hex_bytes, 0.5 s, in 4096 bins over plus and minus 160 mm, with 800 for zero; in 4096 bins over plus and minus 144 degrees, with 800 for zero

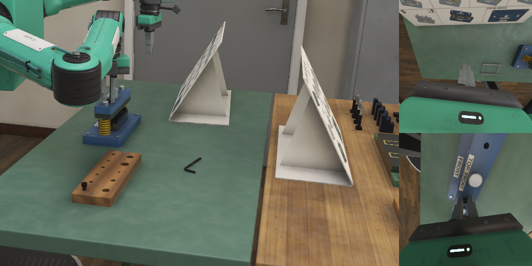R -233 461 1542, -1 100 0, 94 1 34, 12. L -153 400 1954, 0 100 0, -27 0 -96, 0. Base. Camera 582, 2 34 94, 100 -5 0

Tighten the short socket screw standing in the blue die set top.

7FE800782800800800C128028047FF800800800FFF800800800
